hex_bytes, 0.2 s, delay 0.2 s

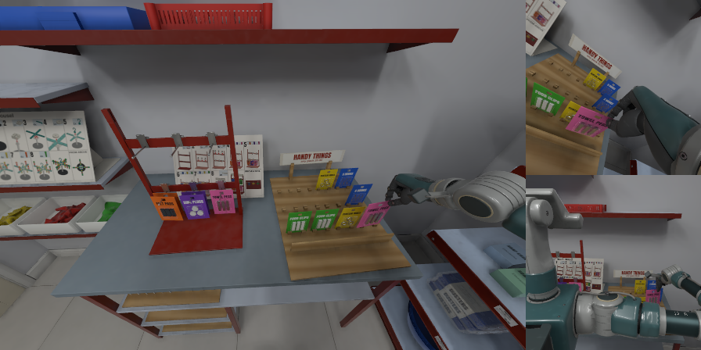R 383 391 364, -1 97 22, -2 -22 97, 0, tips 15 41 124, 17 53 126, 7 45 64, -10 42 58, -21 41 52. Base. Camera 628, 0 62 78, 100 0 0

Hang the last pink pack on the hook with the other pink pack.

A4880C78B80782381BFFF800800800800800800800800800800800800800800800800800800
